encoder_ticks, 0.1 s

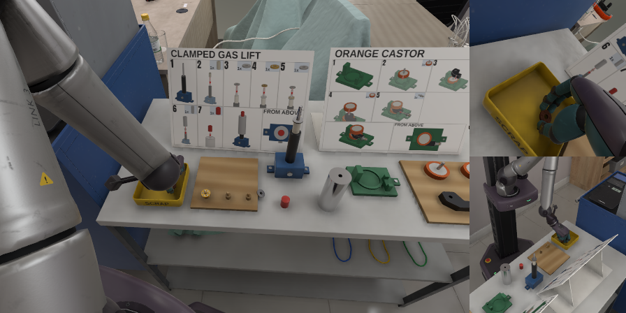R joints -40 49 -22 128 149 39 -153, 420 183 19, 2 2 -100, 81 59 3, 18, tips 14 30 124, 23 61 125, 6 65 126, -10 43 56, -22 42 51. Torso joints 672. Camera 111 -148 594, 61 25 -75, 34 -94 -3
1587,2602,1803,3502,3747,2493,309,18,14,30,124,23,61,125,6,65,126,-10,43,56,-22,42,51,672

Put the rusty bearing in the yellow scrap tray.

1587,2606,1803,3502,3750,2497,307,32,14,21,124,23,71,125,6,73,126,-10,42,58,-21,40,53,672
